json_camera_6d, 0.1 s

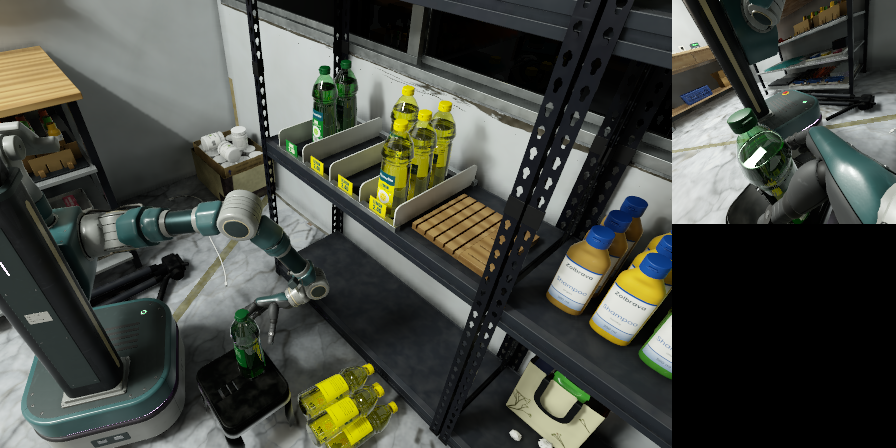R -233 307 1193, -41 90 -18, -87 -32 37, 96, tips 15 -12 123, 21 104 125, 4 106 126, -13 107 122, -27 101 104. Base. Camera 1360, 1 -77 -64
{"arm": {"position": [-0.233, 0.307, 1.193], "rotation": [-0.269, -0.309, -0.912, -0.874, -0.320, 0.366], "gripper": 0.096, "thumb": [0.015, -0.012, 0.123], "index": [0.021, 0.104, 0.125], "middle": [0.004, 0.106, 0.126], "ring": [-0.013, 0.107, 0.122], "little": [-0.027, 0.101, 0.104]}, "base": [0.000, 0.000, 0.000]}

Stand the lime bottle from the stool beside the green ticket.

{"arm": {"position": [-0.242, 0.310, 1.191], "rotation": [-0.269, -0.309, -0.912, -0.874, -0.319, 0.366], "gripper": 0.086, "thumb": [0.015, -0.003, 0.124], "index": [0.021, 0.099, 0.125], "middle": [0.004, 0.098, 0.125], "ring": [-0.013, 0.098, 0.122], "little": [-0.028, 0.097, 0.106]}, "base": [0.000, 0.000, 0.000]}
